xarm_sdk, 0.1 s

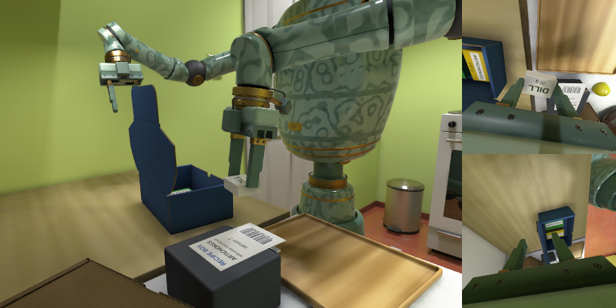R 608 -176 253, -2 37 -93, -100 -4 0, 50. L 491 254 137, 15 0 -99, 6 100 1, 59. Base. Camera 742 677 279, -47 -86 -20, -88 48 -3
right.set_servo_cartesian([608.1, -175.8, 252.9, 179.8, 21.6, -87.8])
right.set_gripper_position(390)
left.set_servo_cartesian([490.9, 254.3, 137.0, 179.6, 8.9, 176.6])
left.set_gripper_position(454)
base.move(0.0, 0.0, 0.0)

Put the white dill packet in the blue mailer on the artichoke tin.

right.set_servo_cartesian([608.1, -175.7, 252.8, 179.8, 21.7, -87.8])
left.set_servo_cartesian([501.5, 200.7, 135.4, 179.9, 9.2, 178.6])
left.set_gripper_position(433)
